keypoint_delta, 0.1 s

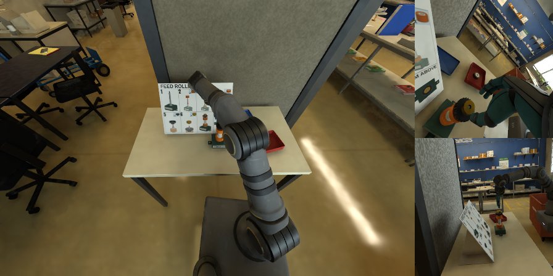R 71 474 492, 0 100 0, 100 0 -8, 39, tips 11 14 104, 20 66 105, 6 66 105. Base. Camera 1510, 0 79 61, 100 0 0

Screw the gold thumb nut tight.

R504459480493501491509500510t501494500i500506500m500506501 B500500500
